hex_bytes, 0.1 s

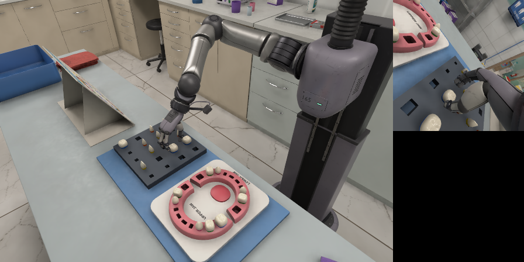R -106 576 635, 0 100 0, -73 0 -68, 42, tips 12 12 105, 20 66 105, 5 67 105, -9 34 55. Base. Camera 645, -3 64 77, 100 5 0

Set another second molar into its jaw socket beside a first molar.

80180482B8008008007AB800800800800800800800800800800800800800800800
